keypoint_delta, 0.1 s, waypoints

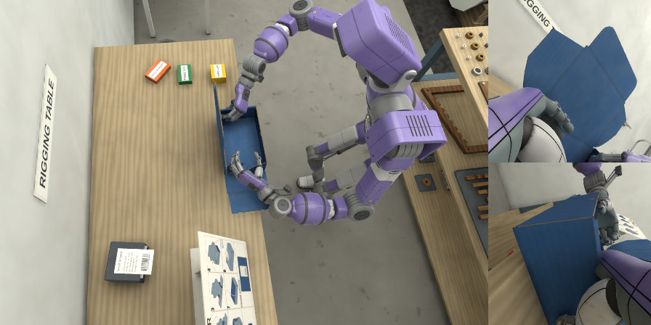R 7 1216 720, -69 70 -21, 22 -7 -97, 6, tips 16 37 123, 21 58 124, 4 58 125, -12 58 122. L 84 1165 525, -11 10 99, 95 29 7, 53, tips 21 -15 125, 21 -83 125, 4 -83 125, -9 -86 122. Base. Camera 2108, 6 92 39, 100 -6 0

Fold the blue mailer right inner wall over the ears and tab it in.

R511522480480478530473483540t500509496i499495498m500495497r500497499 L500512501504497501495497499t494505500i500500500m500501500r496502500 B499500500
